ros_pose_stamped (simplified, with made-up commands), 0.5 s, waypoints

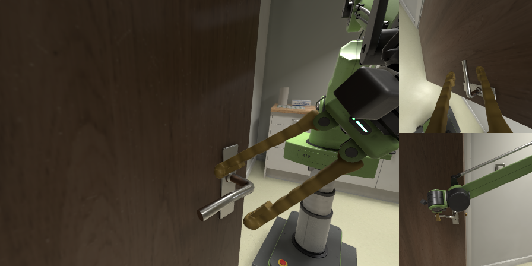R 973 -57 1056, 10 -70 -71, -10 -71 69, 55. Camera 1185 33 1195, -77 -58 -26, -60 80 1
pose: {position: {x: 0.9729, y: -0.0572, z: 1.0556}, orientation: {x: 0.924, y: -0.028, z: 0.064, w: 0.377}}
gripper: {position: 0.0550}

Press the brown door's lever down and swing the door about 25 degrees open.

pose: {position: {x: 0.9669, y: -0.0212, z: 1.0933}, orientation: {x: 0.925, y: -0.021, z: 0.062, w: 0.375}}
